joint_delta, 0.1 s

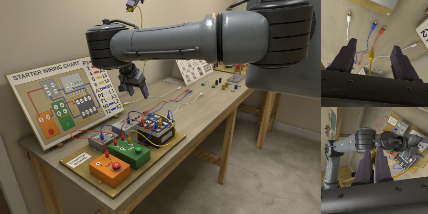R joints 123 40 -107 81 -47 56 -43, 572 -107 1322, 0 77 -64, 42 -58 -69, 10. L joints 83 11 -92 74 -59 8 63, 538 -87 969, -1 -48 -87, 100 0 -2, 64. Torso joints 614. Base. Camera 33 709 1353, 40 -81 -43, -89 -45 0

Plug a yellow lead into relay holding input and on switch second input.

R500500500500500500500490 L493450492446505500496463 B500500500
